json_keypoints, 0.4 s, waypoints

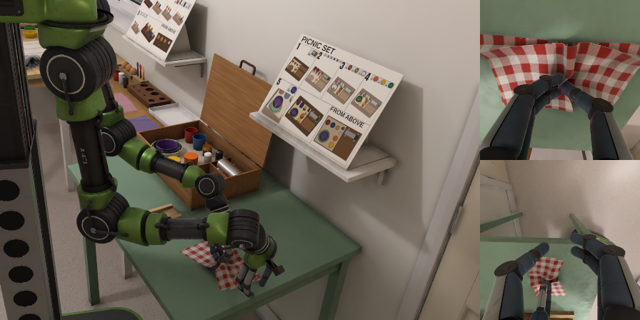R 484 -352 122, 0 1 -100, -90 -45 -1, 32, tips 0 -25 145, 12 24 147, -12 24 146. L 450 -116 25, 1 -1 -100, 37 -93 1, 0, tips 0 10 145, 12 -4 147, -12 -3 146. Base. Camera 121 -1214 1027, 27 83 -49, 96 -26 9
{"right": {"points": [483.6, -352.5, 241.8, 507.2, -340.0, 122.0, 460.7, -363.2, 121.6], "thumb": [0.0, -25.2, 145.3], "index": [11.5, 23.8, 146.9], "middle": [-11.5, 24.0, 146.5]}, "left": {"points": [449.2, -115.2, 145.3, 454.0, -125.1, 25.4, 446.7, -106.5, 25.2], "thumb": [0.0, 9.6, 145.0], "index": [11.5, -3.6, 146.5], "middle": [-11.5, -3.5, 146.0]}, "base": [0.0, 0.0, 0.000]}

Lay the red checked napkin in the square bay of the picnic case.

{"right": {"points": [483.2, -352.3, 241.8, 507.3, -339.7, 121.9, 459.9, -363.2, 121.6], "thumb": [0.0, -26.3, 145.2], "index": [11.5, 24.2, 146.9], "middle": [-11.5, 24.2, 146.4]}, "left": {"points": [460.6, -90.0, 296.9, 464.7, -98.9, 176.8, 457.3, -80.4, 176.9], "thumb": [0.0, -5.9, 137.7], "index": [11.5, 9.1, 140.6], "middle": [-11.5, 8.3, 140.5]}}
